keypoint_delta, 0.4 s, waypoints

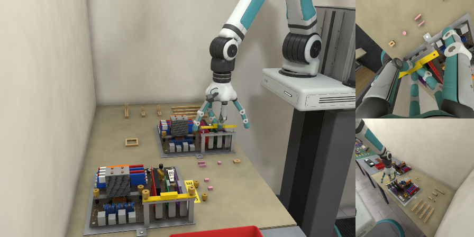R 146 415 982, 0 100 0, -16 0 99, 9, tips 0 -13 146, 89 -29 145, 7 10 146, -7 10 146, -89 -29 145. Base. Camera 1332, 0 38 93, 100 -1 0

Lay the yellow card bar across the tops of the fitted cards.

R497509503505499504507500486t500512493i500500500m497490494r503491495l500500500
